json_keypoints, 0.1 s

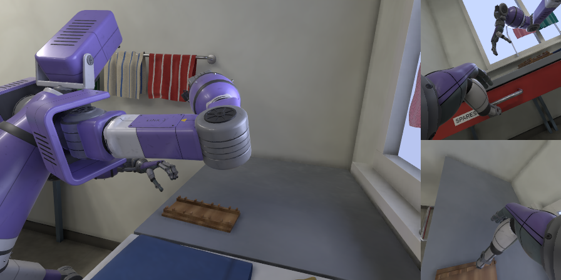R 464 -275 942, -9 2 -100, 98 -18 -9, 96, tips 15 -12 123, 21 102 125, 4 106 125, -13 107 122. L 499 6 748, 6 -78 -62, -26 59 -77, 58, tips 15 -10 125, 21 -84 126, 4 -84 125, -13 -84 122. Base. Camera -189 -773 1157, 76 62 -21, 64 -76 6
{"right": {"points": [474.1, -277.0, 1061.9, 406.8, -264.4, 947.6, 520.4, -285.4, 937.2], "thumb": [15.2, -12.1, 123.1], "index": [20.8, 102.3, 125.3], "middle": [3.7, 105.9, 125.4], "ring": [-12.7, 106.8, 121.9]}, "left": {"points": [492.2, 99.8, 822.6, 488.7, 28.8, 718.3, 509.2, -17.2, 778.4], "thumb": [15.0, -10.3, 124.6], "index": [21.3, -83.9, 126.0], "middle": [4.0, -83.7, 125.3], "ring": [-12.8, -84.3, 121.7]}, "base": [0.0, 0.0, 0.000]}

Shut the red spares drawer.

{"right": {"points": [474.4, -277.1, 1061.8, 406.9, -264.5, 947.6, 520.5, -285.7, 937.0], "thumb": [15.1, -12.1, 123.3], "index": [20.9, 105.2, 124.6], "middle": [3.7, 106.1, 125.4], "ring": [-12.6, 106.5, 121.9]}, "left": {"points": [485.6, 120.3, 832.3, 477.9, 58.2, 716.3, 506.4, -5.8, 800.0], "thumb": [15.0, 7.2, 124.1], "index": [21.3, -101.0, 125.5], "middle": [4.0, -100.8, 125.4], "ring": [-12.8, -100.1, 121.7]}, "base": [0.1, 0.0, 0.000]}
